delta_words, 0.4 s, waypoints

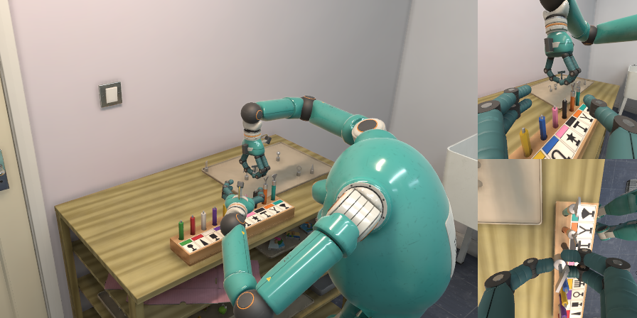R 75 822 1517, 7 100 -3, 70 -7 -71, 7, tips 0 -12 128, 12 13 130, -12 11 130. L 40 792 1376, 16 5 99, 98 7 -16, 79, tips 0 49 145, 12 -48 147, -12 -48 147. Base. Camera 977, 1 45 89, 100 -3 0

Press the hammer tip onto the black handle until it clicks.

R left 3 down 16 near 42 tipnear 2 ccw 19 close 7t500502499i500496499m500499499 L right 0 open 1t500500500i500500500m500500500 B500500500
